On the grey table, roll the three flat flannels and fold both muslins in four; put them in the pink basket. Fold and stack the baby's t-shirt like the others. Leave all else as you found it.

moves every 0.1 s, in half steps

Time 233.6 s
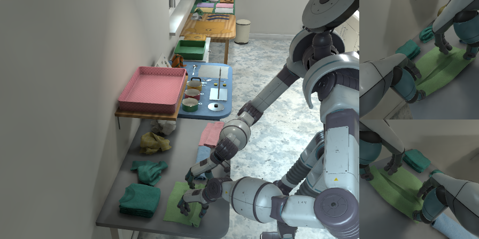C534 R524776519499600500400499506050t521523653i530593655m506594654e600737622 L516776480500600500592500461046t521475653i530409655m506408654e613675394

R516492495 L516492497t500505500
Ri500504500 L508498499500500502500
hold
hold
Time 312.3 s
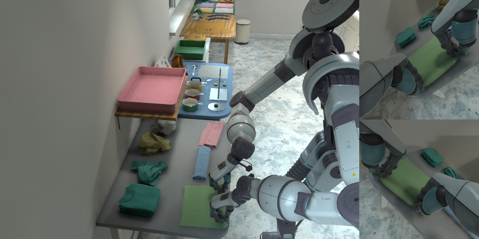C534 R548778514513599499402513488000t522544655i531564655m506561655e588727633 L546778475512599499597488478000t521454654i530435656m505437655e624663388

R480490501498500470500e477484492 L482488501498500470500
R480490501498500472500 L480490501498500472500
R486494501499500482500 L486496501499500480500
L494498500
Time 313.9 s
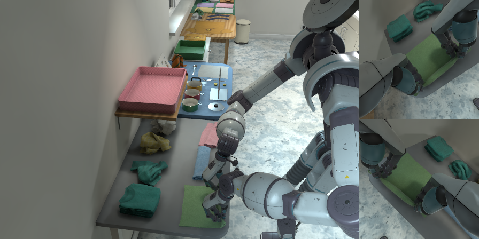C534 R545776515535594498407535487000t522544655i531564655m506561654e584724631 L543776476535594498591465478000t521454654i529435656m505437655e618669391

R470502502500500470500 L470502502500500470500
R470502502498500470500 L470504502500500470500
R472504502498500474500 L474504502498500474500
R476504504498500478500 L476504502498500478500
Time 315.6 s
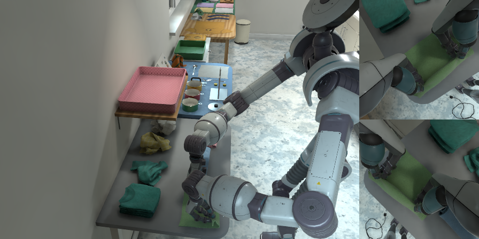C534 R533778515567574497426566487000t522543655i531563655m506560654e577719620 L531778476567574497572434479000t522454655i530436655m505437655e602689405

Rt500507497i499501499m500506500 Lt500495497i499499499m500495499
Rt500499498i499511501m500513500 Lt500503499i500489501m500488500
Rt500496498i500513500m500513500 Lt500506499i500492499m500488501
Rt500494499i500512499m500511500 Lt500507499i500486499
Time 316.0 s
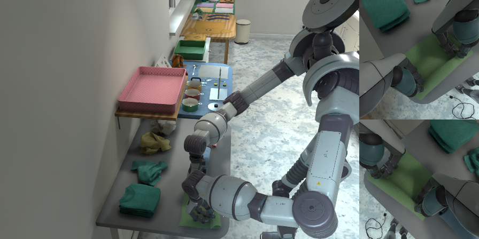C534 R533778515567574497426566487008t521543653i530571656m506572654e577719620 L531778476567574497572434479008t521457653i530430655m506427655e602689405

Rt500496500i500507499 Lt500504500i500493499m500496500
Ri500502499m500502500
hold
hold
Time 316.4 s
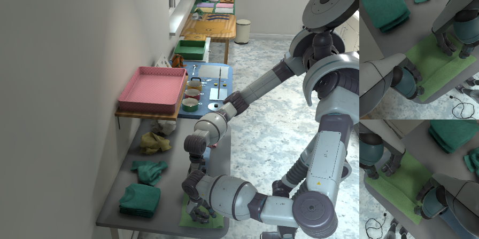C534 R533778515567574497426566487017t521539653i530577654m506577654e577719620 L531778476567574496572434479017t521461653i530423654m506423655e602689405

hold
R494500500500500506500i500500501 L492500501500500506500
R486498501501500512500 L486498501501500512500
R482498501501500516500 L482498501501500514500
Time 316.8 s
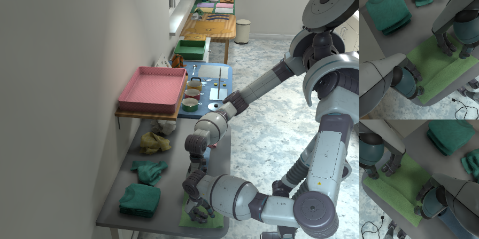C534 R531777515563578497423562487017t521539653i530577655m506577654e577719620 L529778476563578497575438479017t521461653i530423654m506423655e602689404

R482498501501500516500 L484498501501500516500
R486500501501500516500 L484498501501500518500
R486498501499500518500 L486496499501500520500
R486498501499500520500 L486496501501500520500
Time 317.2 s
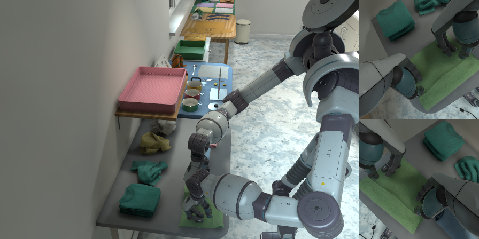C534 R527778516553585497416552487017t521539653i530577655m506577654e576719622 L526777476553585497583448478017t521461653i530423654m506423655e604687403

R488494501501500520500 L488496501501500520500
R494488500502500522500 L492488501502500522500e517474481
R500480498502500524500 L500482498502500524500
R504478500502500526500 L504476498502500524500
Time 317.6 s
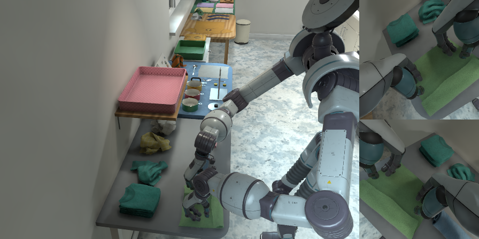C534 R526775516539592498409539488017t521539653i530577655m506577654e577719625 L524775477539592498590461478017t521461653i530423654m506423655e608682399

R504478500502500524500 L506478502502500522500
R504486500501500514500 L502486502501500514500
L500496500500500506500
R498502500500500500500
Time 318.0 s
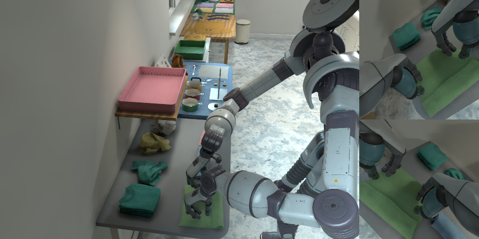C534 R526773516531595499406530488017t521539653i530577655m506577654e578719628 L524773477531595498593470478017t521461653i530423654m506423655e612678396

hold
Rt500499500i500502500m500502501 L502500500500500502500t500501500i500499500m500499500
R510502501500500506500t500495500i500505500m500506501e503500508 L510502499500500506500t500505500i500495500m500496500
R520506501501502512500t500494500i500506500m500506500e509504513 L518506499501502512500t500507500i500494500m500494500
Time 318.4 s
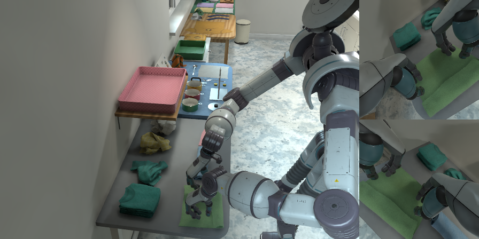C534 R527773516528596499405528488024t521536653i530580655m506581655e578719628 L525773477529596499593472478023t521464653i530420654m506420655e612677395

R526510500501502516500 L522508500501502516500t500505500
R526510500501502518500 L524508500501502518500
R526510498501502518500 L522510500501502516500
R524510498501502516500 L522510498501502516500
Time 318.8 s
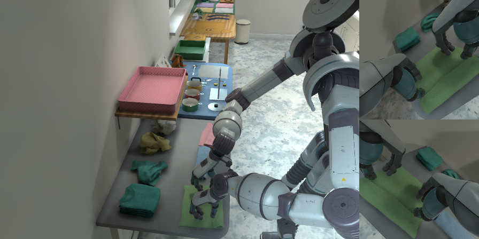C534 R531775515516599499402516490030t521533653i530583655m506583654e581721631 L529775476517599499596483476030t521467653i530417654m506417655e617673393

R518512499501500512500 L518512501501502514500
R514514501501500510500 L514514501501500512500
R510514499501500510500 L510514499501500510500
R510516499501500510500 L510514499501500508500
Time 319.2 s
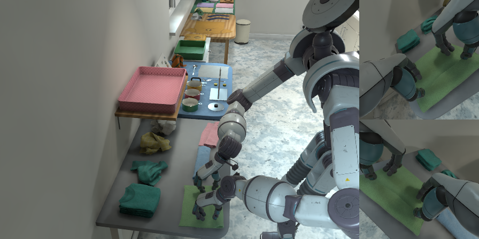C534 R534778515509600499401509490030t521533653i530583655m506583654e584723632 L531778477509600499597491476030t521467653i530417654m506417655e620672391

R506514500 L508514499500500506500
R504512500 L504514500
R500512500502500502500 L500512500
R500512500 L498512500
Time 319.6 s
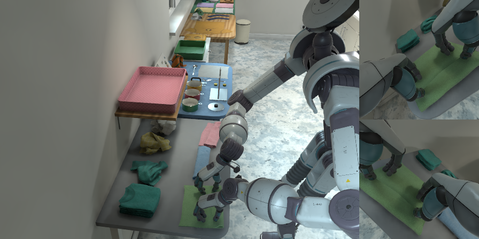C534 R534780516506600500401506490030t521533653i530583655m506583654e585725632 L532780477507600500597493476030t521467653i530417654m506417655e622673391

R500512500e498498500 L500512500500500502500
R500510500 L500510498
R500506500 L500506500
L500504500
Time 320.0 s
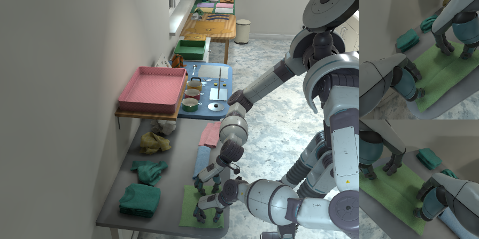C534 R534782516506600500401506490030t521533653i530583655m506583654e585725632 L532782477506600500597494476030t521467653i530417654m506417654e622675392

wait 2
R502502500t500497500i500503499m500503500 L502502500t500503499i500497500m500497500
R504502500t500492500i500507499m500508500 L504502500t500507499i500492500m500493500
R504502500t500488500i500512499m500512500 L506502500t500512499i500488500m501488500
R504500500t501484500i500515500m500516501 L506502500t500516500i500484500m501484500
